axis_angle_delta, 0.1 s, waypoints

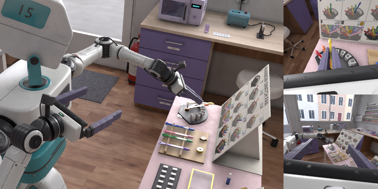R 326 -83 350, 39 92 -7, 91 -40 -12, 128. L 593 508 67, 76 26 -60, 33 -95 0, 9. Base. Camera 625 -940 963, -17 83 -53, 96 26 9

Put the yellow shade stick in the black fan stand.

right position: 0.0 0.0 0.0
left position: 0.0 0.0 -1.7; gripper: 0.0
base: 0.0 0.0 -0.1
